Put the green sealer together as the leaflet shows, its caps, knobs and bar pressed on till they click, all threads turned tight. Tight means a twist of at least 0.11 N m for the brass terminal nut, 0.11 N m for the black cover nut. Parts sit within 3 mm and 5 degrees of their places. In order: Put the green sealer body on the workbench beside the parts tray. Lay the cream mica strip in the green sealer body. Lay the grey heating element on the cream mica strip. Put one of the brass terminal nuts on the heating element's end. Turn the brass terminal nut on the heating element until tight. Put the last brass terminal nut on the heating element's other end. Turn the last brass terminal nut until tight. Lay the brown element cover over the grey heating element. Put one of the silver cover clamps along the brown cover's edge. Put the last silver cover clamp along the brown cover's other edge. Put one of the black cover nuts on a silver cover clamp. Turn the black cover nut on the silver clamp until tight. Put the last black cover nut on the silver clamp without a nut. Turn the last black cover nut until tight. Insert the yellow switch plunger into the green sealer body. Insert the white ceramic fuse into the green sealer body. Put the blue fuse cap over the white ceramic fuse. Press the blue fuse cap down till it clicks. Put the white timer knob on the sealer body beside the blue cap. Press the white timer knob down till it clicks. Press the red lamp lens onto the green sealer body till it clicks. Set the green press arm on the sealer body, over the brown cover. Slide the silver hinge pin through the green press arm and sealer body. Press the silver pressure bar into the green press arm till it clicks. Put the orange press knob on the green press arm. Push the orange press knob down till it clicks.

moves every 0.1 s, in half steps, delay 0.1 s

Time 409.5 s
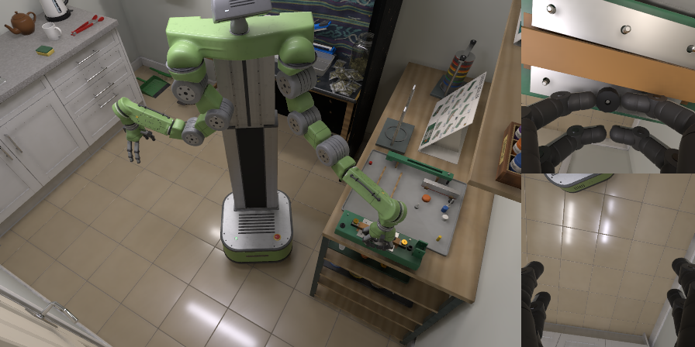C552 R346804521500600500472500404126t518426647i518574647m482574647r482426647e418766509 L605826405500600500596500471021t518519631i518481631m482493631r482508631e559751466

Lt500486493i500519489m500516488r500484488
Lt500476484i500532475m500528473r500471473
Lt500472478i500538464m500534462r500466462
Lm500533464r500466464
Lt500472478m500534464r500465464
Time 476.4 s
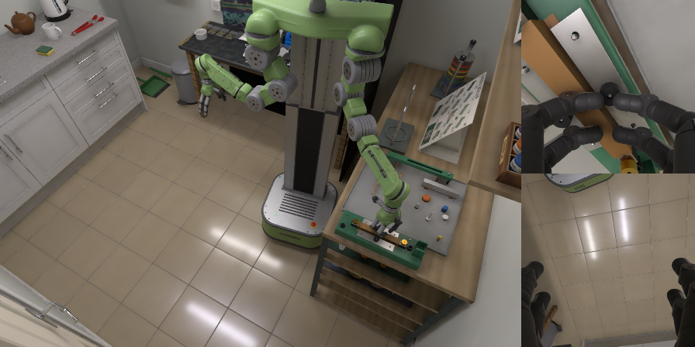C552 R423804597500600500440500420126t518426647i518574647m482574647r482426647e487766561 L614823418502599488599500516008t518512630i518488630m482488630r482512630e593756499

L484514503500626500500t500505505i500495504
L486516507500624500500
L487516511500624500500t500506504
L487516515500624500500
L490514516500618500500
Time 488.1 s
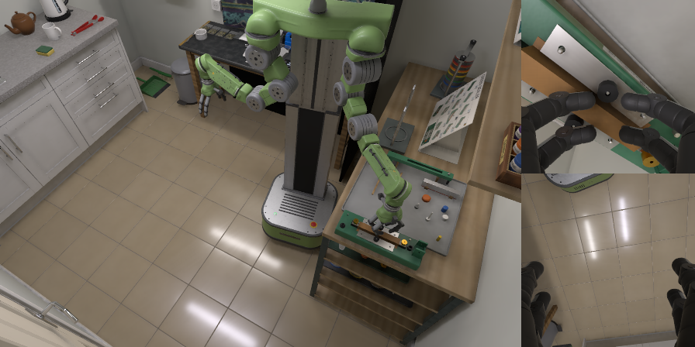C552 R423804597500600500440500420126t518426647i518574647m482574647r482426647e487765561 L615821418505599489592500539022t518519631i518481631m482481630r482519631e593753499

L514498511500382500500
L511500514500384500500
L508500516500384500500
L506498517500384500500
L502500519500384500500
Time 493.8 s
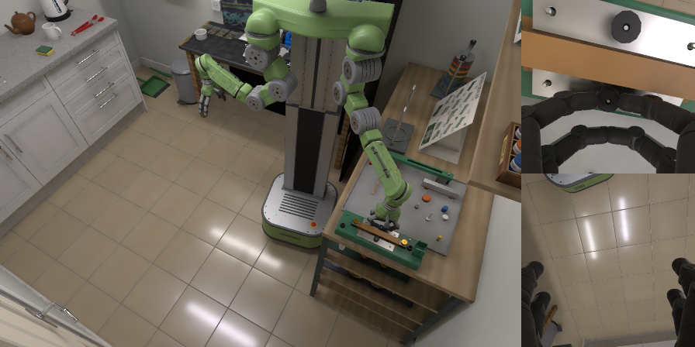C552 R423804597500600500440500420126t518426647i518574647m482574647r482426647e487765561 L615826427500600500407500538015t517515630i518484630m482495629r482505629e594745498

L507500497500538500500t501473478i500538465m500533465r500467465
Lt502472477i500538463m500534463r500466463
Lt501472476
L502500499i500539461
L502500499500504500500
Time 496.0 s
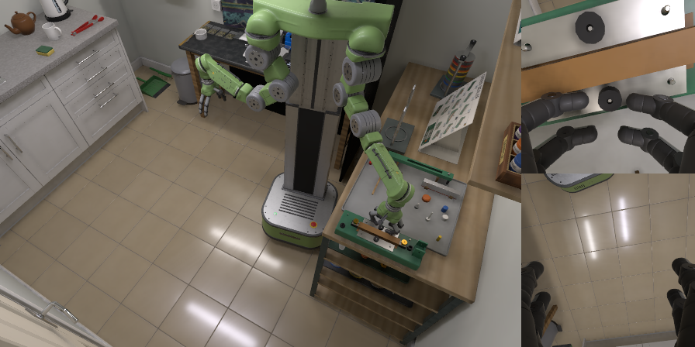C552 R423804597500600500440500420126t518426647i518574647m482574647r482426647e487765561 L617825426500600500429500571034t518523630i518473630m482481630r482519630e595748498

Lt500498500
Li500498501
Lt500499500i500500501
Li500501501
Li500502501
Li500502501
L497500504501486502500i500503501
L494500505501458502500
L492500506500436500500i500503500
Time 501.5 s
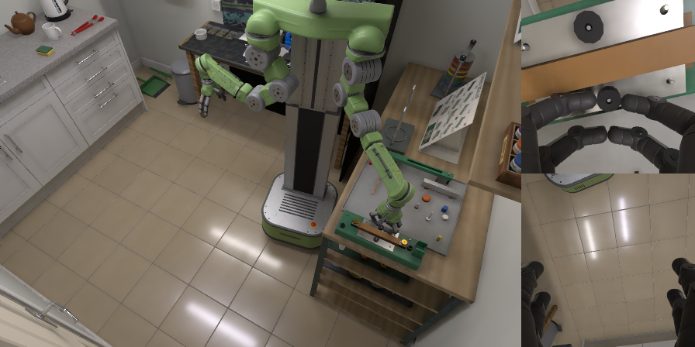C552 R423804597500600500440500420126t518426647i518574647m482574647r482426647e487765561 L617825426499600500429500571024t517520630i518480630m482490629r482510630e595747498

Lt501500501i500491500m500492501r500508501
Li500494500
Lt500498500i500496500
Lr500501500
Lt500499500i500499501
hold
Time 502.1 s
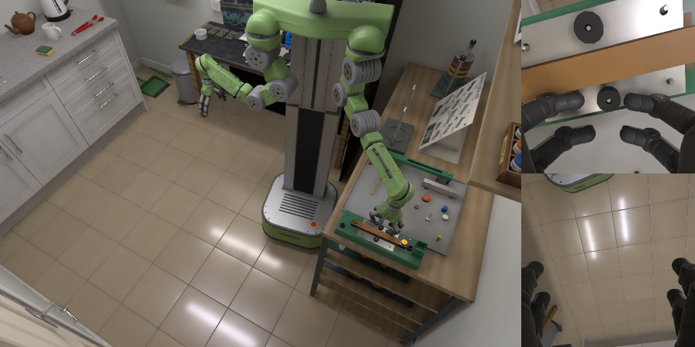C552 R423804597500600500440500420126t518426647i518574647m482574647r482426647e487765561 L617825426499600500429500571033t518521631i518471630m482480630r482520631e595747498

Li500500501
Li500501501
L500500500502496499500i500501501
L497500504502472499500i500502501
L492500506500444500500
L490500507500430500500i500503500
L492500506500432500500t500498500i500503499m500502500r500497500
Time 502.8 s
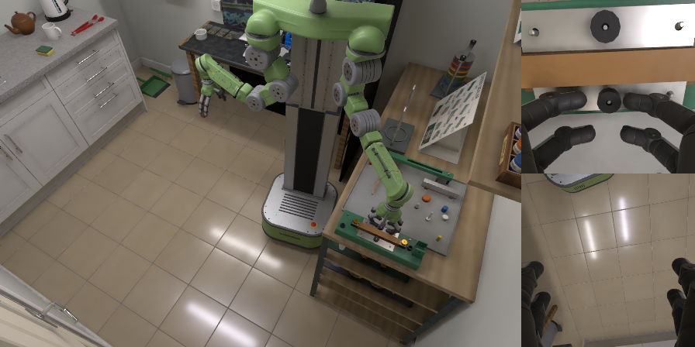C552 R423804597500600500440500420126t518426647i518574647m482574647r482426647e487765561 L615826426500600500410500544031t518521631i518473631m482480630r482520631e594746499

L495498504500458500500t500496500i500506499m500505500r500495500
L497500504500484500500r500495500
Lt500497500i500505500m500505500r500495500
Lt500498500i500505500m500505500r500495500
Lt500502500i500505500m500505500r500495500
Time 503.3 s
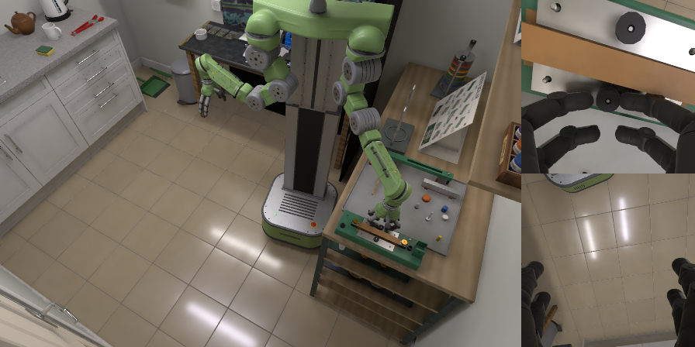C552 R423804597500600500440500420126t518426647i518574647m482574647r482426647e487765561 L614826427500600500404500526020t518517631i518480630m482486630r482514631e594745499

Lt500503500i500505500m500505500r500495500
Li500505500m500505500r500495500e500546504
Li500499500m500505500r500495500
Lm500505500r500495500
Lt500493497i500509496m500507496r500493495
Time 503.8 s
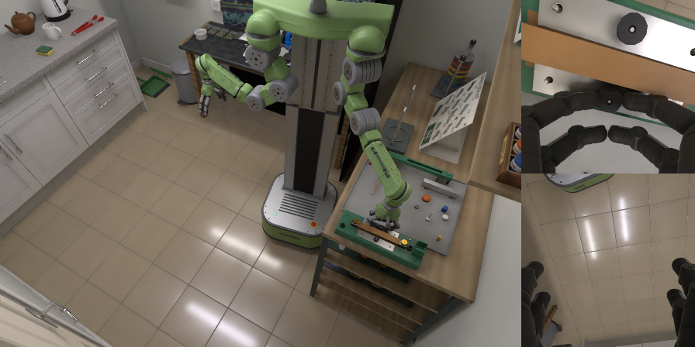C552 R423804597500600500440500420126t518426647i518574647m482574647r482426647e487765561 L615826427500600500404500527021t518519631i518483631m482493631r482507631e594745499

Lt500481489i500526483m500522482r500478481
Lt500473480i500537468m500532466r500468465
L501498502t500474480i500537467r500467466
Lt500473478i500539463m500533464r500466464e498546505
Li500539462
Lt500473477i500539461e500546504
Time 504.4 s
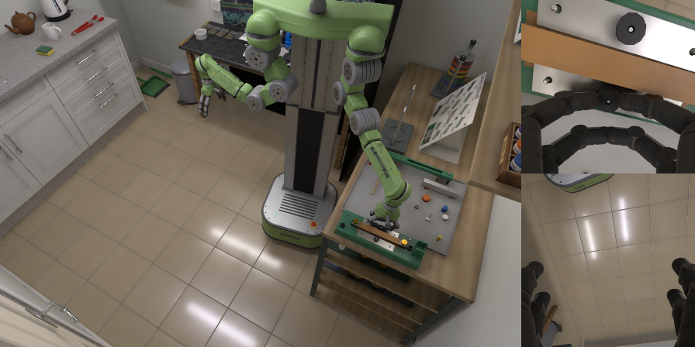C552 R423804597500600500440500420126t518426647i518574647m482574647r482426647e487765561 L614825427500600500404500527015t518515630i518484631m482495629r482505629e594745499

L503500501500504500500
L503500501500510500500
Le500548504
Le500548504
L500500500501500502500
hold
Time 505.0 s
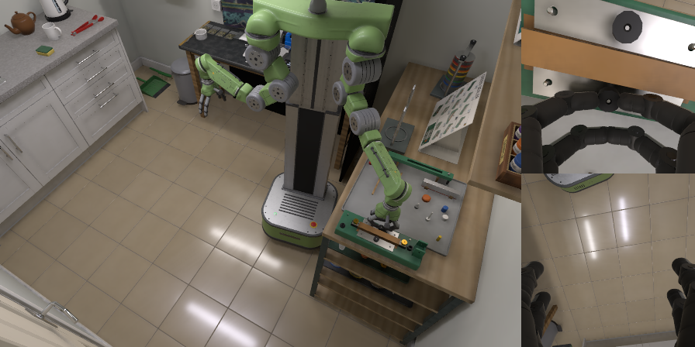C552 R423804597500600500440500420126t518426647i518574647m482574647r482426647e487765561 L615825427500600500405500531014t518515630i518484631m482495629r482505629e594746499

hold
L504500498500526500500
L507500497500548500500
L505500497500538500500
L502500499500516500500
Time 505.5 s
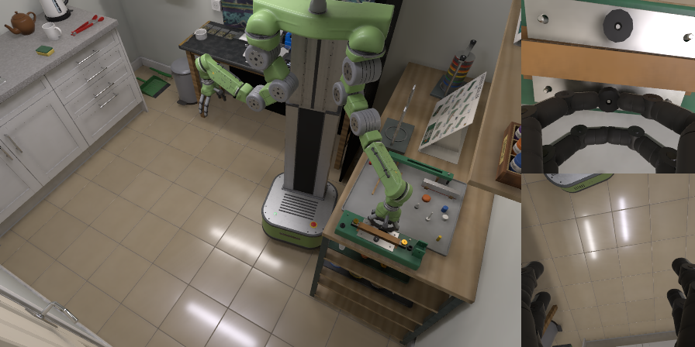C552 R423804597500600500440500420126t518426647i518574647m482574647r482426647e487765561 L616826426500600500414500551014t518515630i518485631m482495629r482505629e595746498

hold
hold
L504500498500528500500
L507500497500550500500
L505500497501542502500
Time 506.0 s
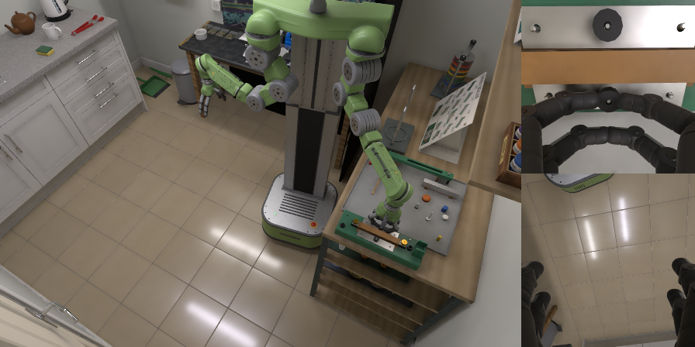C552 R423804597500600500440500420126t518426647i518574647m482574647r482426647e487765561 L616825426500600500424500565014t518515630i518485631m482495629r482505629e595747498

hold
hold
Le497532508
hold
L500500500500504500500
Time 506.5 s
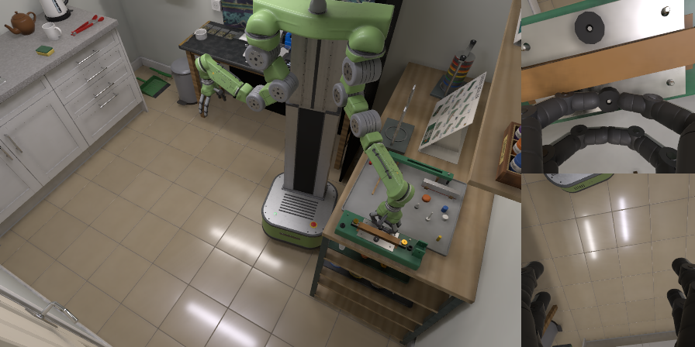C552 R423804597500600500440500420126t518426647i518574647m482574647r482426647e487765561 L616825426500600500428500570014t519515630i518485631m482495629r482505629e595748498

hold
Lt500478484i500533473m500528475r500472474
Lt500492495i500514493m500512493r500488493
Lt500501500i500501500m500501500r500499500
Lt500501500i500499500m500499500r500501500
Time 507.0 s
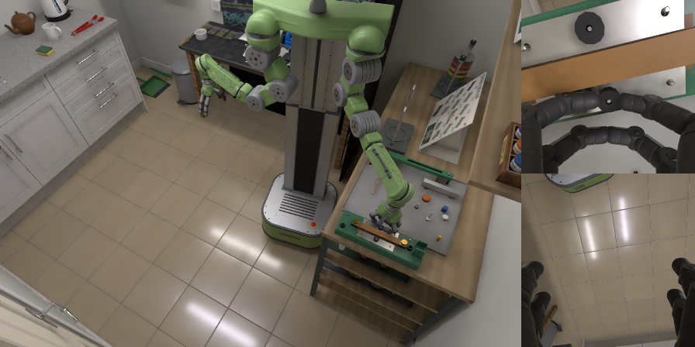C552 R423804597500600500440500420126t518426647i518574647m482574647r482426647e487765561 L617825426500600500429500570015t518516631i518485631m482495629r482505630e595748498

Lt500502500i500498500m500499500r500501500
Lt500502499i500498500m500498499r500501499
Lt500504499i500495500m500494500r500506500
Lt500507499i500490499m500487500r500513500
Lt500503500i500489499m500488501
Li500489500r500509501
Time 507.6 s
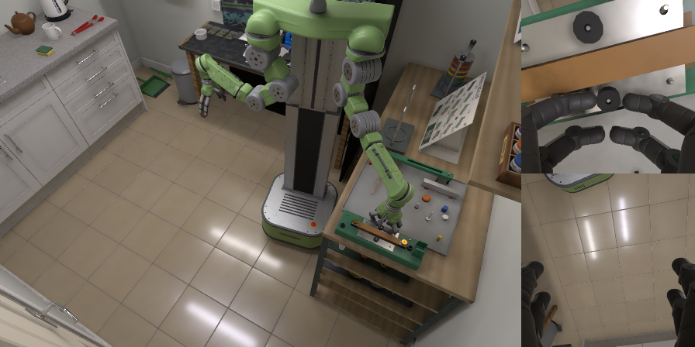C552 R423804597500600500440500420126t518426647i518574647m482574647r482426647e487765561 L617826426500600500430500571027t518523630i518479630m482485630r482514630e595748498

Lt500498501
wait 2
Li500498501
Li500499501
hold
Li500500502
L500500500i500501502
L500492500
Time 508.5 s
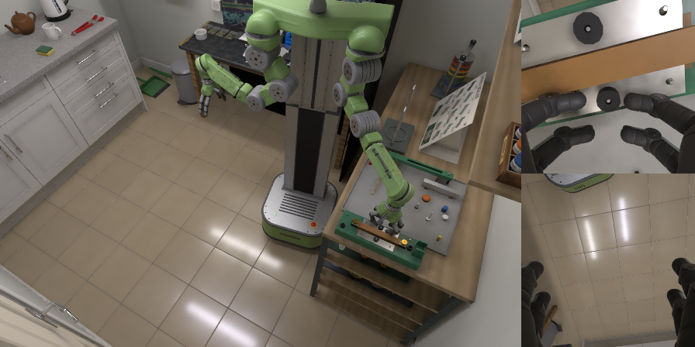C552 R423804597500600500440500420126t518426647i518574647m482574647r482426647e487765561 L617825426500600500430500571033t518521631i518473630m482480630r482521631e595748498

L503484501i500501501
L511476499i500502500
L521472499500498500500t500499500i500504499r500499500
L547476495500494500500t500500499
L570488493500492500500t500496498i500507497m500506498r500493497
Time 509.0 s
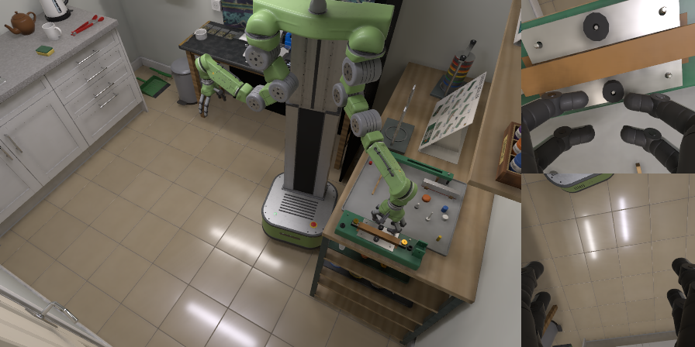C552 R423804597500600500440500420126t518426647i518574647m482574647r482426647e487765561 L619820425500600500429500570029t518521631i518475631m482480630r482520631e596746497

L595502490500490500500t500499500i500503500m500502501r500499500
L614510487500488500500t500499500i500503499m500503499r500497499
L626516486500488500500t500494498i500510496m500509496r500490496
L631516486499486498500t500499501i500502501m500500501r500501501
L629516487499486498500t500497499i500505499m500505499r500496499
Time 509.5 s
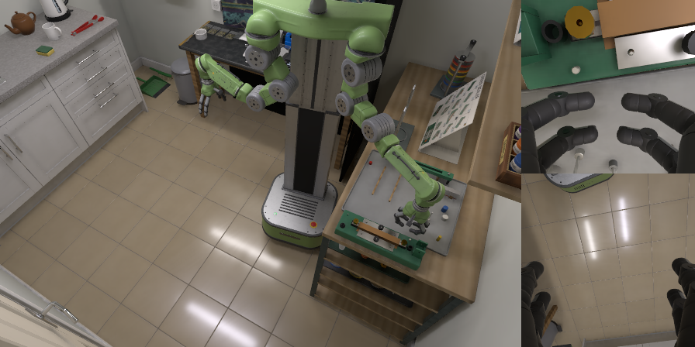C552 R423804597500600500440500420126t518426647i518574647m482574647r482426647e487765561 L647822422499600500422499563016t518516629i518484628m482486628r482513628e611745486

L623514487499488498500t500502502i500497503m500495503r500506503
L604510490499490498500i500498501
L582508491498492496500t500502501
L557504495498494496500
L532502498m500499500
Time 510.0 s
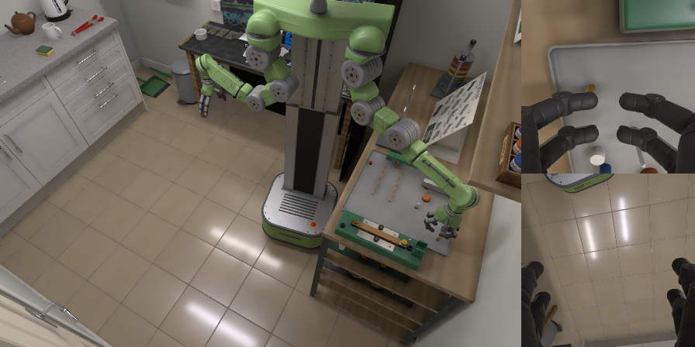C552 R424804597500600500440500420126t518426647i518574647m482574647r482426647e487765561 L674826419499600500417499555019t518518631i518482631m482483631r482517631e628741476

L513500500499498498500
hold
hold
hold
hold
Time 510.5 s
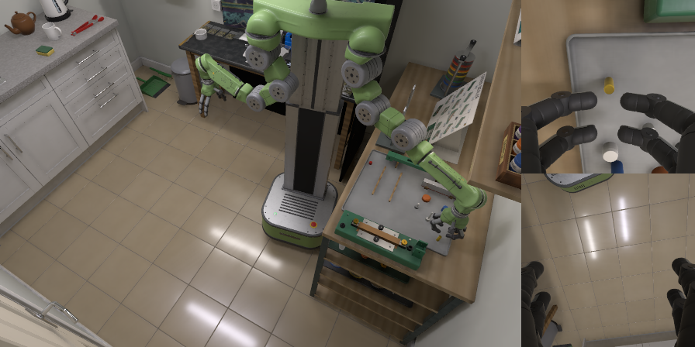C552 R424804597500600500440500420126t518426647i518574647m482574647r482426647e487765561 L677826419500600500416500554020t518518631i518482631m482482631r482518631e629740475

hold
L498498501
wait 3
L499502503
L499508503
L499514503
L499518503
